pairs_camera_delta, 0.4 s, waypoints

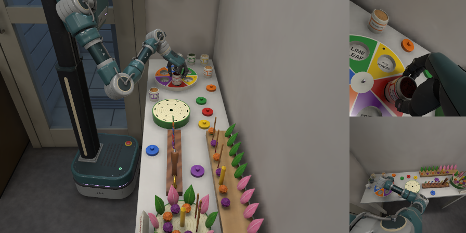R 12 -212 1449, -1 77 63, 99 11 -11, 42, tips 16 17 124, 24 74 125, 6 74 125, -10 43 56, -22 42 51. Base. Camera 841, 2 -77 -64

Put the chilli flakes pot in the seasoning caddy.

position x=+0 y=+6 z=+5 grip=-15 thumb thumb_x=+1 thumb_y=+18 thumb_z=-3 index index_x=-1 index_y=-10 index_z=-2 middle middle_x=+0 middle_y=-8 middle_z=-2 ring ring_x=+0 ring_y=-1 ring_z=+0 little little_x=+0 little_y=+0 little_z=+0
